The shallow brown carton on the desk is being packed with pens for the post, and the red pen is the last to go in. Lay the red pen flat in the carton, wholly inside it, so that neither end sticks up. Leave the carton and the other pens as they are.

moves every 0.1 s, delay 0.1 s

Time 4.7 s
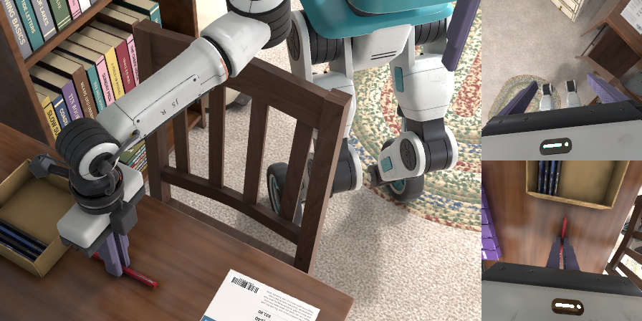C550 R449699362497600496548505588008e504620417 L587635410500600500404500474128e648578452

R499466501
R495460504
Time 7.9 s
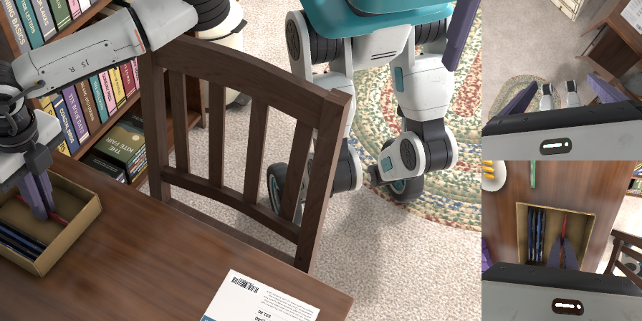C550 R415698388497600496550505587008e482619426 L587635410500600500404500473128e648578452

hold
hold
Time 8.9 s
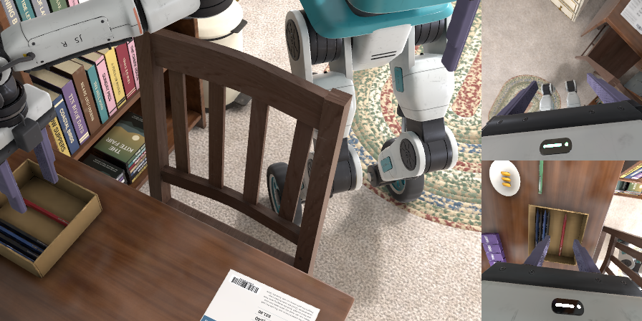C550 R415683388497600496550505587060e484612424 L587635410500600500404500474128e648578452

R508460507
R509473509
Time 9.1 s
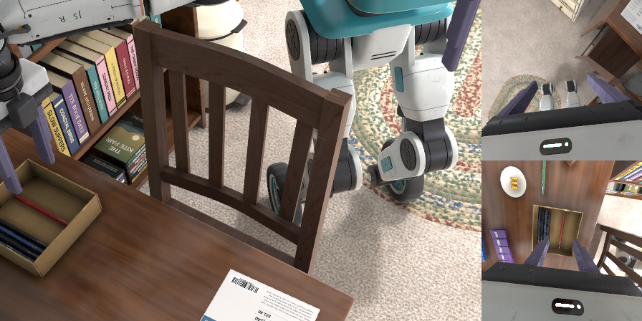C550 R416672389496600495550506587060e487606422 L587635410500600500404500474128e648578452

R506487505500500499500
hold
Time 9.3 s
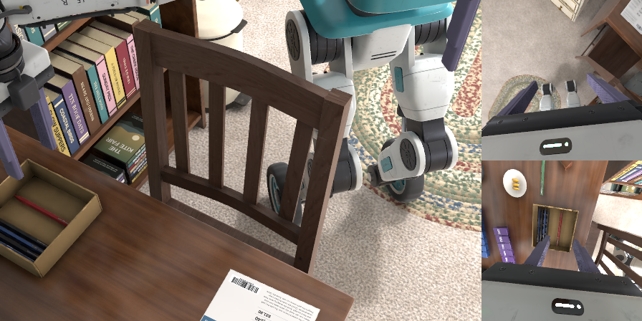C550 R418667391497600495550506587060e490602421 L587635410500600500404500474128e648578452

hold
hold
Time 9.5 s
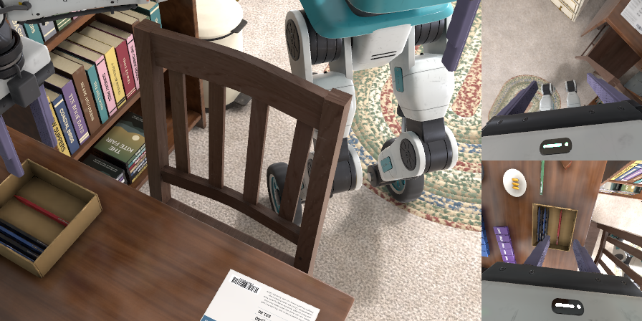C550 R418667391497600495550505587060e490602421 L587635410500600500404500474128e648578452

hold
hold
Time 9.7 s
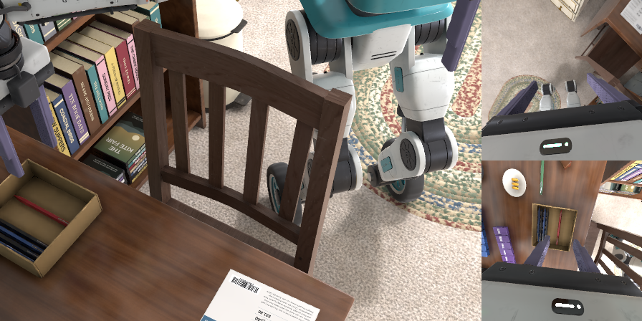C550 R418667391497600496550505587060e490602421 L587635410500600500404500474128e648578452

R500500500
hold
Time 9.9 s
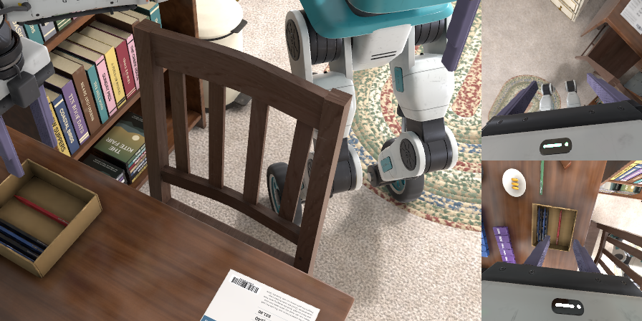C550 R418667391497600496550505587060e490602421 L587635410500600500404500474128e648578452

hold
hold
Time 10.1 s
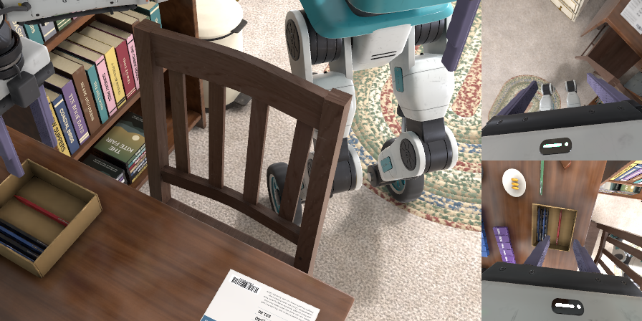C550 R418667391497600496550505587060e490602421 L587635410500600500404500474128e648578452

hold
hold
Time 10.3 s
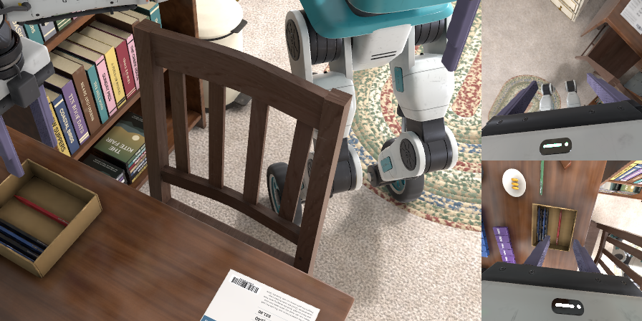C550 R418667391497600496550505587060e490602421 L587635410500600500404500474128e648578452

hold
hold
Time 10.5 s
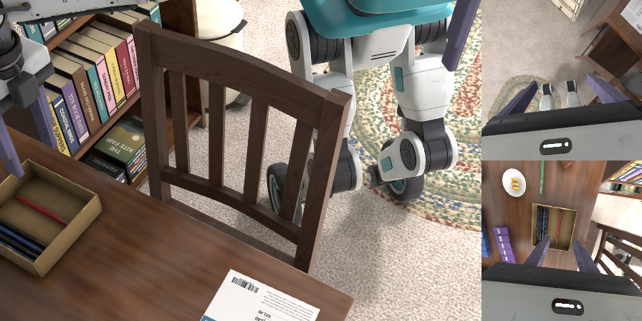C550 R418667391497600496550505587060e490602421 L587635410500600500404500473128e648578452

hold
hold
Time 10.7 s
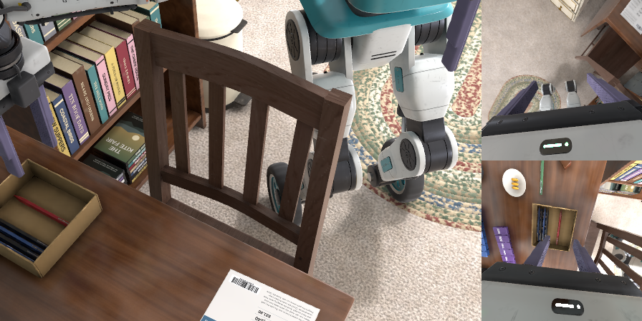C550 R418667391497600496550505587060e490602421 L587635410500600500404500473128e648578452

done
